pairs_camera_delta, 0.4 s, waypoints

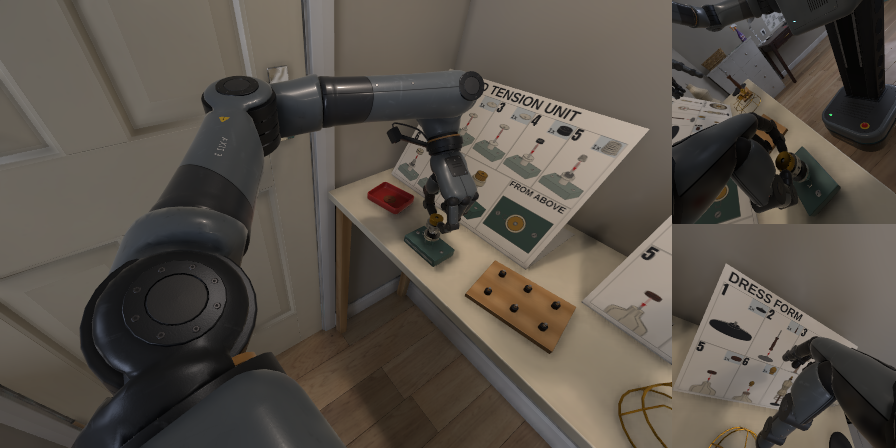R 513 76 278, 0 74 68, 98 -15 16, 96, tips 17 -13 122, 29 106 123, 6 107 125, -18 107 121. L 206 -4 589, -2 75 66, -35 -63 70, 14, tips 17 -25 108, 26 -65 109, 6 -45 63, -13 -42 57. Camera 471, 0 -74 -67

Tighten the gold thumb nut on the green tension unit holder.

L: position x=+0 y=+0 z=+0 rotation rx=+0.0 ry=-9.1 rz=-8.3 grip=+8 thumb thumb_x=+0 thumb_y=+4 thumb_z=+0 index index_x=+0 index_y=-7 index_z=+0 middle middle_x=+0 middle_y=+0 middle_z=+6 ring ring_x=+0 ring_y=+1 ring_z=+5
